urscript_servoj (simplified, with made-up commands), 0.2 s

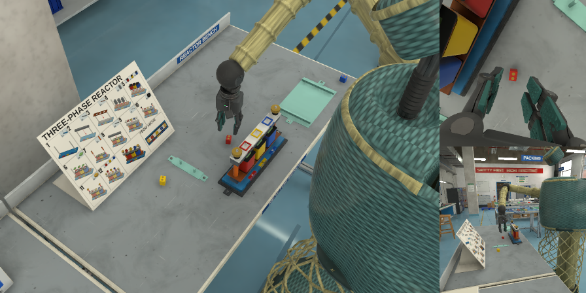R joints 106 32 55 121 -91 -61 -29, 586 -59 95, 0 0 -100, 92 40 -1, 43. Torso joints 706. Base. Camera -100 744 1253, 43 -47 -77, -74 -68 0
servoj([1.8541, 0.5599, 0.9629, 2.1136, -1.5862, -1.0666, -0.5004])
rq_move(157)
set_torso([0.706])
set_base([0.000, 0.000, 0.0000])

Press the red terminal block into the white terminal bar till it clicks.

servoj([1.8263, 0.5507, 0.9451, 2.1024, -1.6274, -1.0402, -0.6124])
set_base([0.000, 0.000, -0.0003])
